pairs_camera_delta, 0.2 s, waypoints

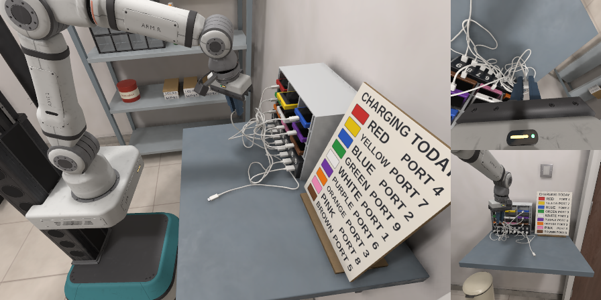R 34 -119 684, 23 57 79, -77 -39 51, 11. Camera 508, -5 -75 -66

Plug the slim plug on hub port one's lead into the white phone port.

position x=+35 y=+2 z=-18 rotation rx=+3.1 ry=+21.1 rz=+15.2 grip=-11
